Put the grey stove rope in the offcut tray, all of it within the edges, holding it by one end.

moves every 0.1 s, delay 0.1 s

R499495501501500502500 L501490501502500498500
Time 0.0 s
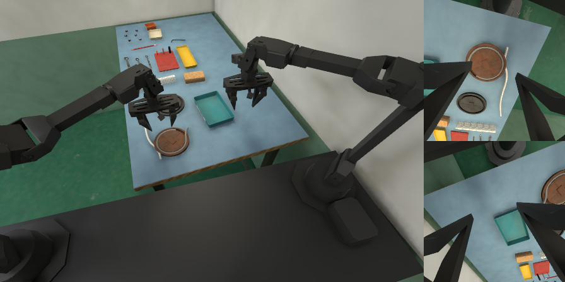C553 R525618380501600499403501476066 L452630366499600499403498477066

R492498502501503502500 L491489497
R480503505502507502500 L476489489
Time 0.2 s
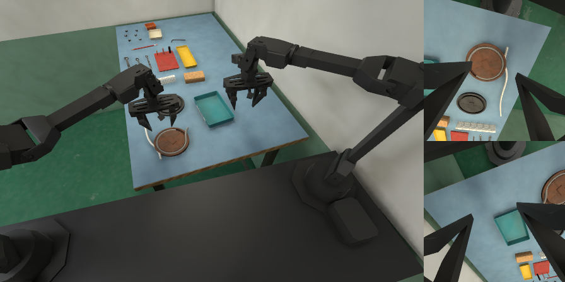C553 R525618380501600499403501476066 L452630366499600499403498477066

R465511508502513502500 L459486481
R451516510503516503500 L446481477
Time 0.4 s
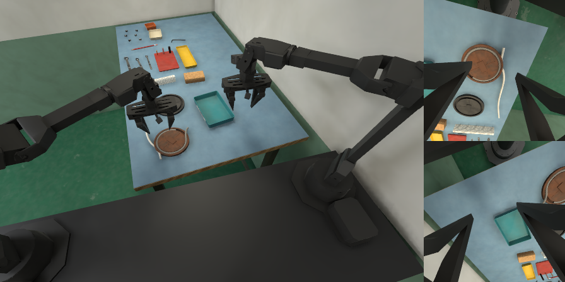C553 R524619380501600499402501479066 L450632364498600497403497477066

R443521512503519503500 L441482475
R439524514504520503500 L441485475
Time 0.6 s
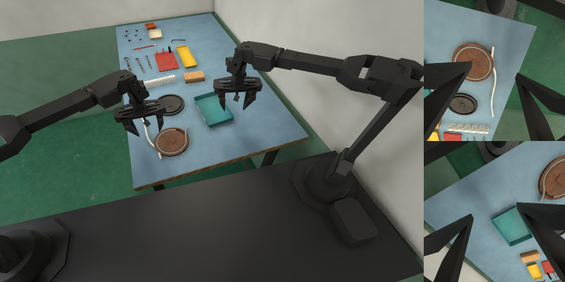C553 R515623382501600500400501492066 L440631359498600498403498477066

R437526515504521503500 L446488475
R438528516504521503500 L452489477
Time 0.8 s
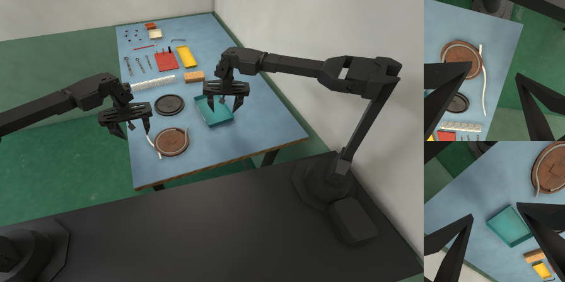C553 R506628384500600501400500504066 L430630355499600498403498477066

R440528515504521504500 L458490479
R444529515504520504500 L464491482
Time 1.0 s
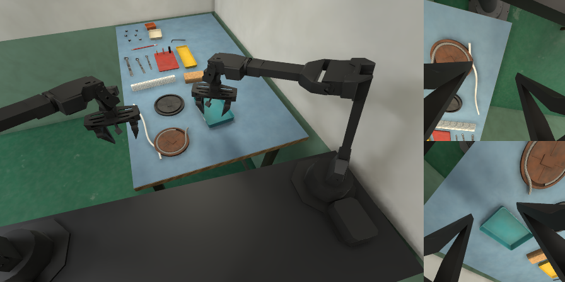C553 R497634386500600503401500517066 L423630352499600498403498477066

R450527514504518504500 L473491487
R457525513503516503500
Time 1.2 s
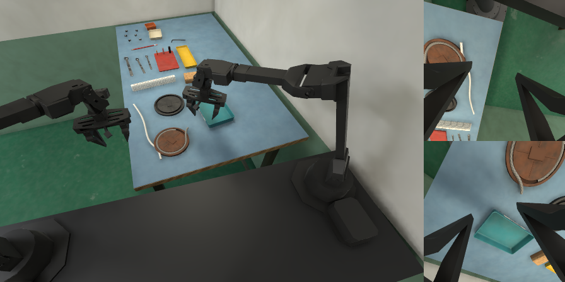C553 R489640388500600504404499529066 L417630349499600498403499477066

R463522512503514503500
R469518511503512503500 L498492499
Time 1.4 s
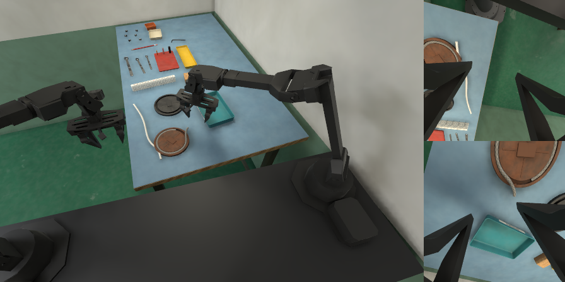C553 R482645390500600505407498538066 L415629348499600498403499477066

R477512508502509503500
hold
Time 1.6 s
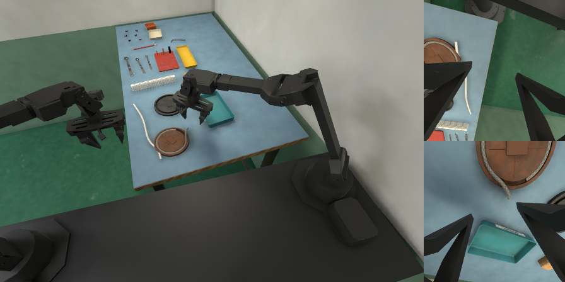C553 R478649392500600506410497544066 L414630347499600498403499477066

hold
R493493502
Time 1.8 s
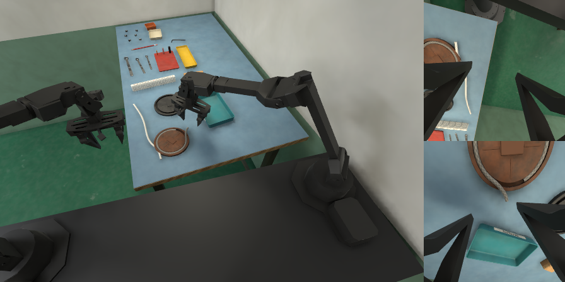C553 R477651392500600506412497547066 L414630347499600498403499477066

R494492502502500502462
R492500504
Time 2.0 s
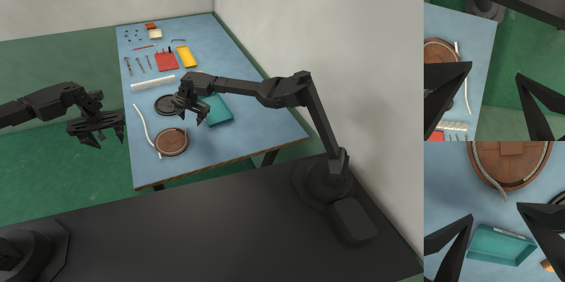C553 R477651392500600506412497547066 L414630347499600498403499477066

R489512508
R486523511
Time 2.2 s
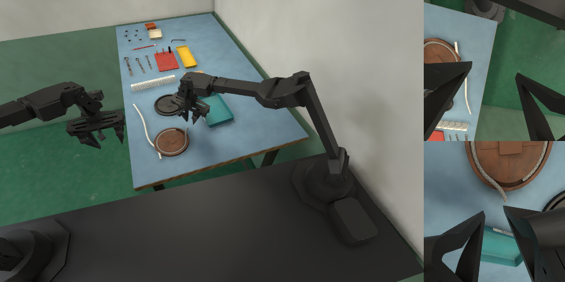C553 R476652393500600506412497547029 L414630347499600498403499477066

R484529514
R484528514
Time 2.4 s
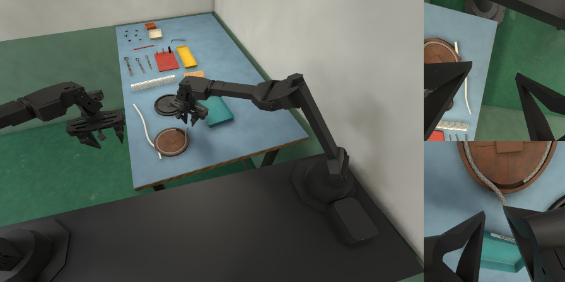C553 R474658394500600506412497547028 L414630347499600498403499477066

R486524514
R488517512
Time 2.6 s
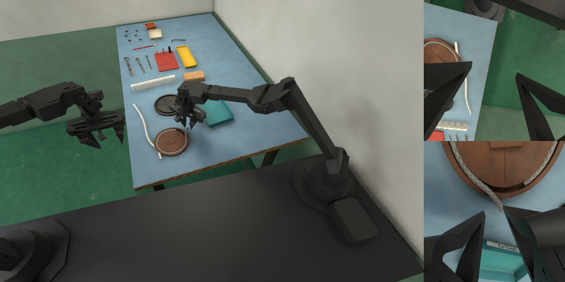C553 R473664395501600506412498547028 L414630347499600498403499477066

R489510510
R491503508
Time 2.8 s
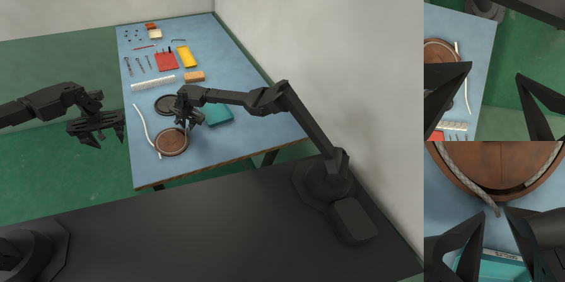C553 R471668396501600506412498547028 L414630347499600498403499477066

R493498507
hold
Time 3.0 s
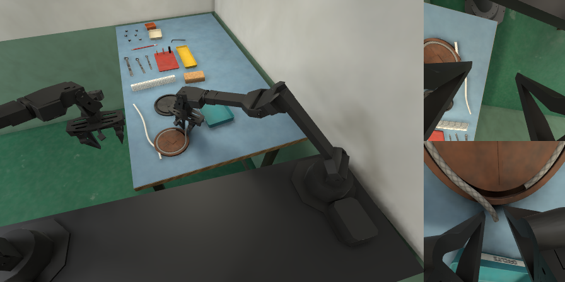C553 R471670397501600506412498547028 L414630347499600498403499477066

hold
R496492505502500503472
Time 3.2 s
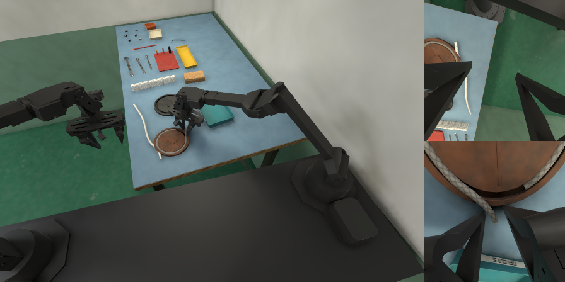C553 R470670397501600506412498547028 L414630347499600498403499477066

hold
hold
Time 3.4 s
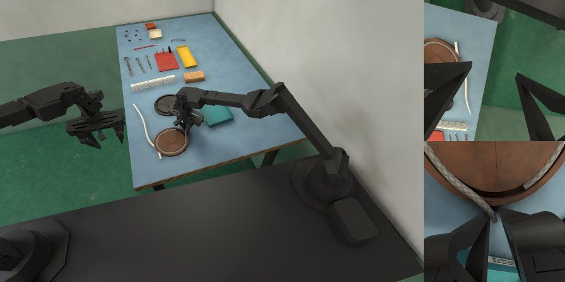C553 R470670397500600507412497547005 L414630347499600498403499477066

R497492504501500502500
hold
R497486503502499502500
R496478503503498503500
R494462501506496504500
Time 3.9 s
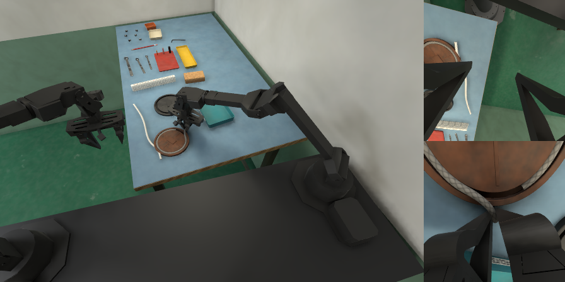C553 R470670397499600507412496547005 L414630347499600498403499477066

R491440499508493505500
R486419496512489506500
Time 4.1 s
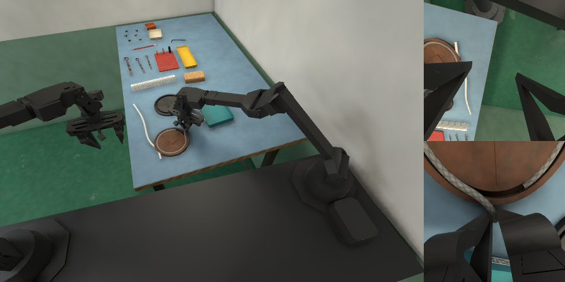C553 R470670398500600508411497545005 L414630347499600498403499477066

R484407492515485506500
R482403490517483507500
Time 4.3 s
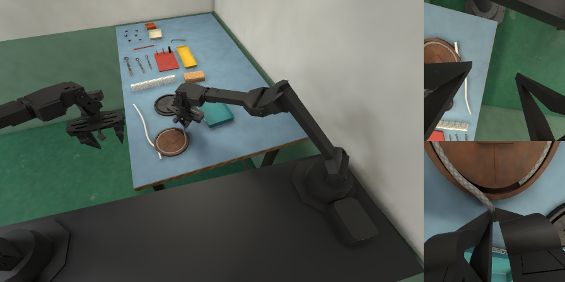C553 R470662397499599512409494541005 L414630347499600498403499477066

R482401490519482508500
R483401491519482508500
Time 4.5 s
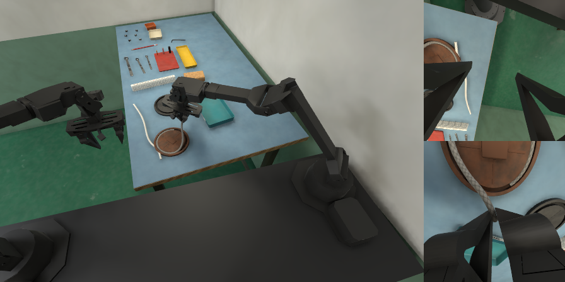C553 R468651396496598519406491532005 L414630347499600498403499477066

R485401492519483508500
R488402493519483508500
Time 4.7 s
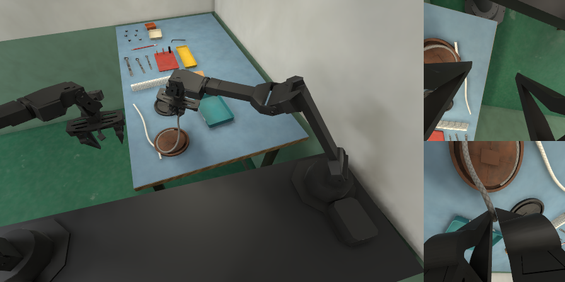C553 R465639394492596527403486520005 L414630347499600498403499477066

R491404494519483508500
R494408496519483508500
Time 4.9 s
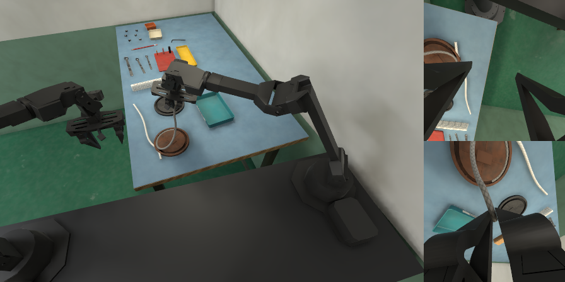C553 R463628393487593535402483509005 L414630347499600498403499477066

R496412499519483508500
R498416501519483508500
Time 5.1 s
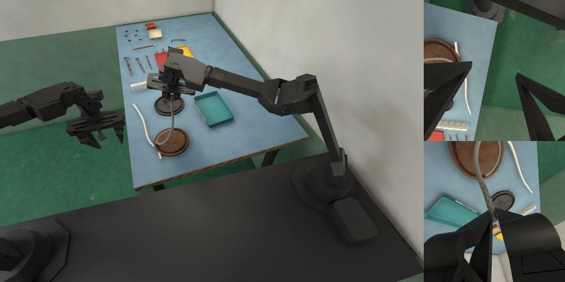C553 R461617392482589541402481497005 L414630347499600498403499477066

R500418502519483508500
R503419504519483508500
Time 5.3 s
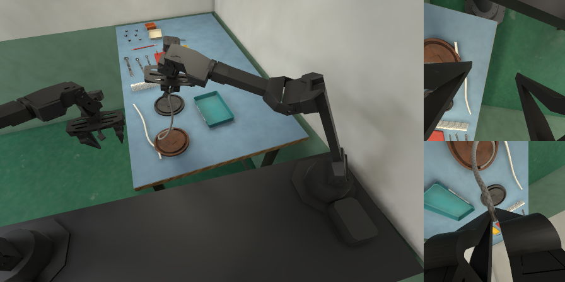C553 R461608392477585547403481486005 L414630347499600498403499477066

R507421507519483507500
R513425512519483507500
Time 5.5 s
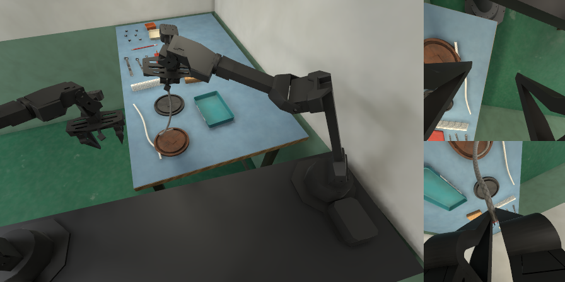C553 R460602392472582551404482477005 L414630347499600498403499477066

R521431517518484506500
R529437526517484505500
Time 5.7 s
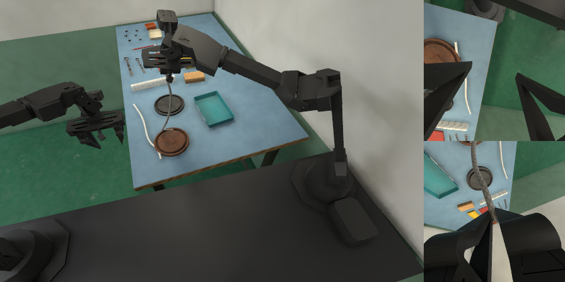C553 R461592393466576555408483466005 L414630347499600498403499477066

R536443533517485504500
R542449539516486504500
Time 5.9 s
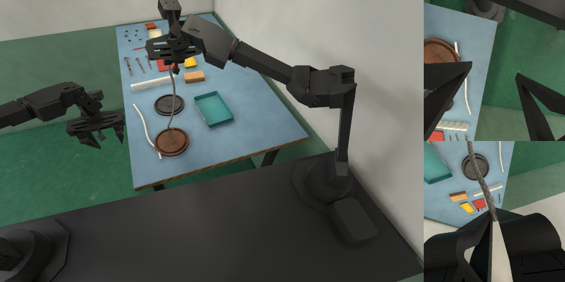C553 R464583396458570558413487452005 L414630347499600498403499477066

R546455543514487504500
R550461545512488504500
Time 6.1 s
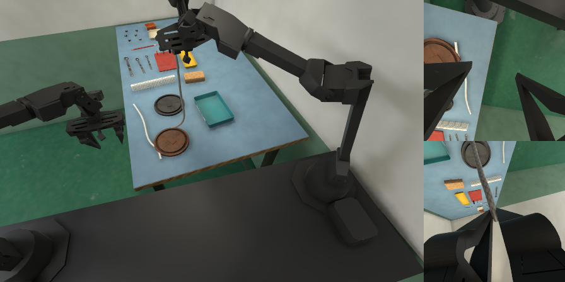C553 R469578403453565560418492444005 L414630347499600498403499477066

R552466546510490504500
R550471542508493504500
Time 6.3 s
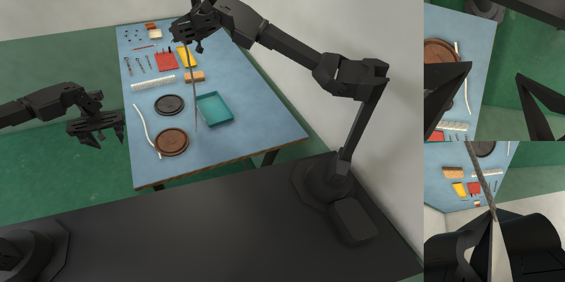C553 R476574410448561560422496437005 L414630347499600498403499477066

R545475537506495504500
R539479530504497504500
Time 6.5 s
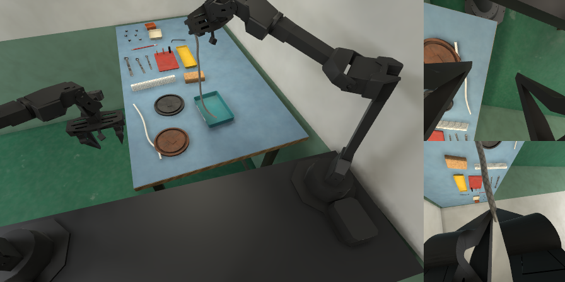C553 R484572418446559560426499433005 L414630347499600498403499477066

R533481524
R527482517502499504500
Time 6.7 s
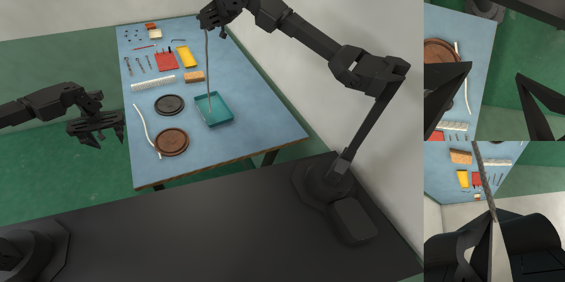C553 R490571424444558559427501431005 L414630347499600498403499477066

R522481512501499503500
R515481506
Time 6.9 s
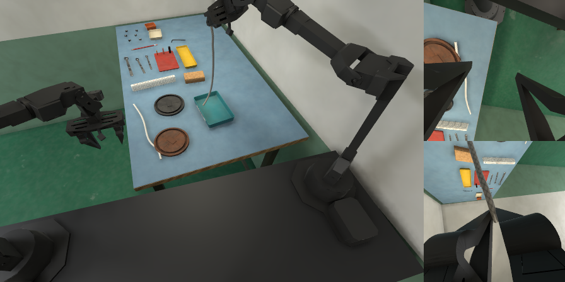C553 R494571428444558559428500431005 L414630347499600498403499477066

hold
R506480498
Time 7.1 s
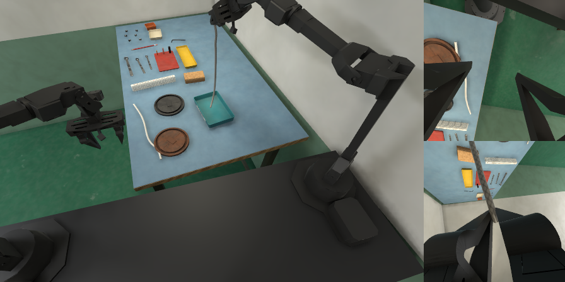C553 R497572430444559558428500431005 L414630347499600498403499477066

hold
hold
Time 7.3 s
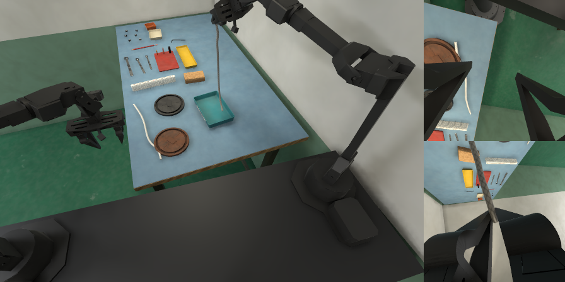C553 R497572431444559558428499431005 L414630347499600498403499477066

hold
hold
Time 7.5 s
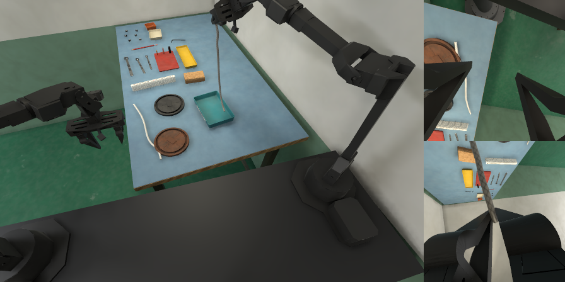C553 R497572431444559557428499430005 L414630347499600498403499477066

hold
hold
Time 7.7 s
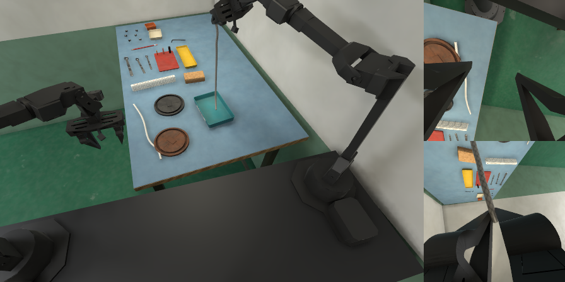C553 R497572431444559557428499430005 L414630347499600498403499477066

hold
hold
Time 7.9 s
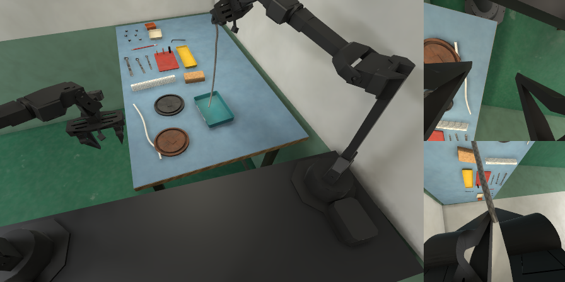C553 R497571431444559558428499430005 L414630347499600498403499477066

hold
hold
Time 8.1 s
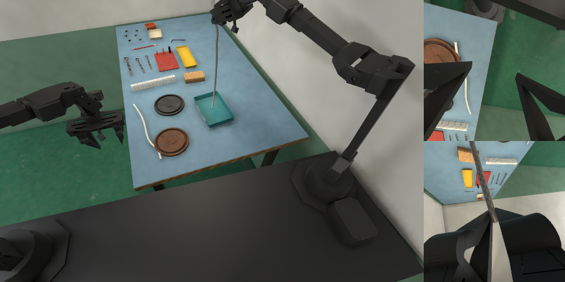C553 R497571431444559558428499430005 L414630347499600498403499477066

hold
R503489497
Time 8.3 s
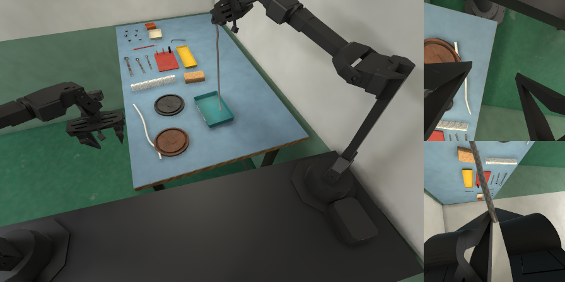C553 R497571431444559558428499430005 L414630347499600498403499477066

R502499497502500502500
R501514497500500500500
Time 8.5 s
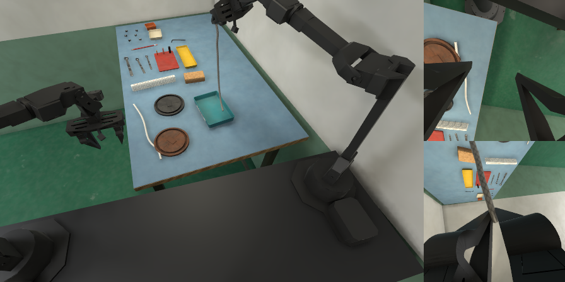C553 R497572431444559558428499430005 L414630347499600498403499477066

R500525496498500498500
R496536493496500496500
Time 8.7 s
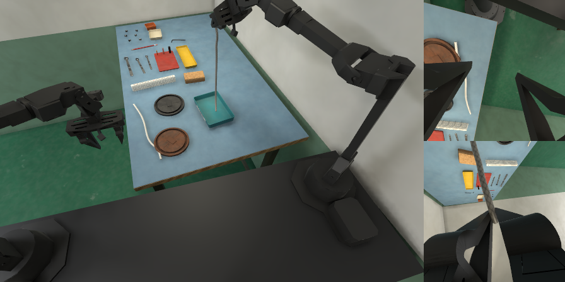C553 R497576431444560557428499431005 L414630347499600498403499477066

R490545489495500494500
R480553483494499493500
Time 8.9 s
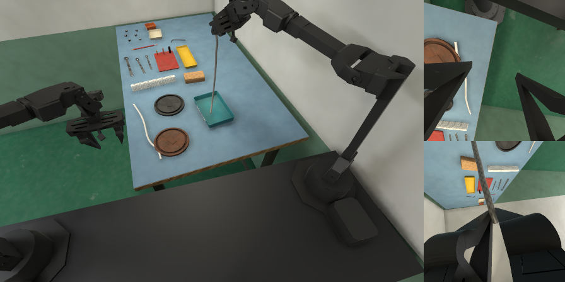C553 R497582431446563556428499431005 L414630347499600498403499477066

R475558479493498492500
R479561479492498491500
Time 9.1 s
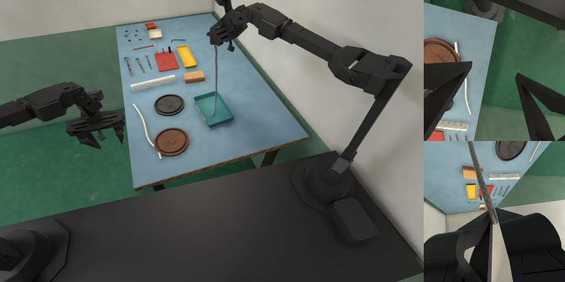C553 R495591429449568553428499431005 L414630347499600498403499477066

R489564483492498490500
R500566489491499489500
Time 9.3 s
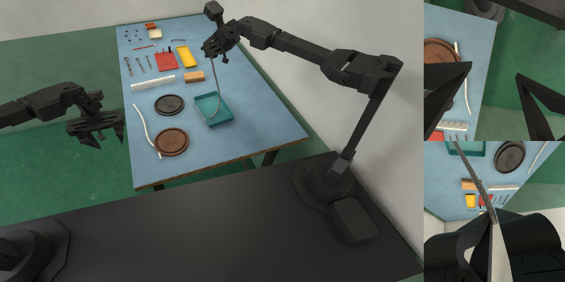C553 R491601425452573549428499430005 L414630347499600498403499477066

R508567494490499489500
R511567497489499488500
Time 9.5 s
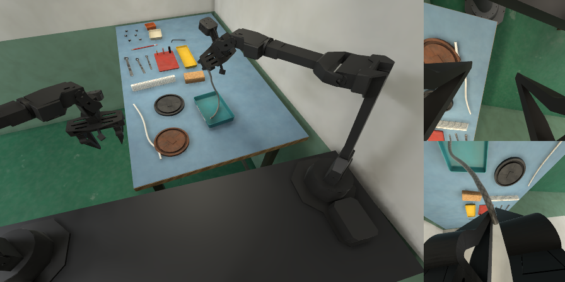C553 R490610423455577545429500430005 L414630347499600498403499477066

R512567501488500488500
R513566510487501488500
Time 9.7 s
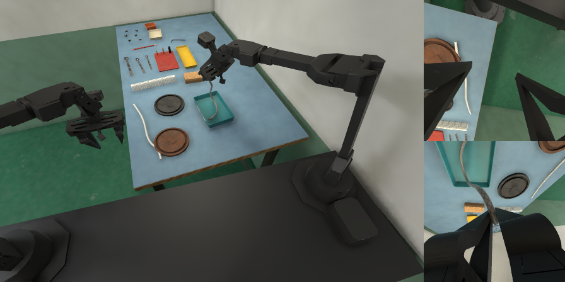C553 R492624421462584539430501429005 L414630347499600498403499477066

R511564518486502489500
R506554528488503491500
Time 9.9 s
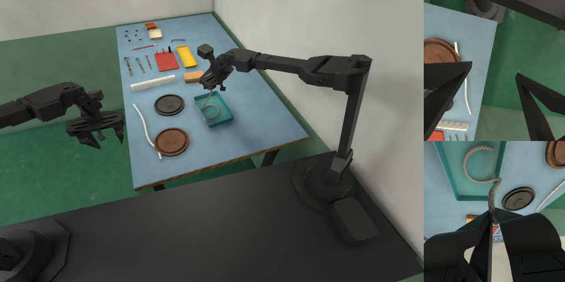C553 R494636422469589532430501429005 L414630347499600498403499477066

R502546534490505493500
R499538534492507495500
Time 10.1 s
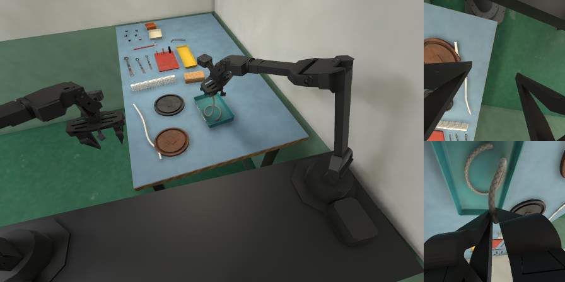C553 R496647425475594525429500429005 L414630347499600498403499477066

R496532531493508497500
R494525526494509498500
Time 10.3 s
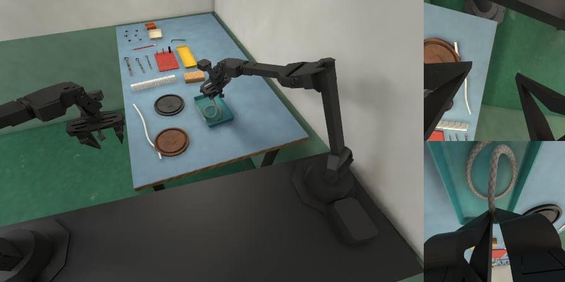C553 R496655430480596520427499432005 L414630347499600498403499477066

R494519522496509500500
R494512518497508500500
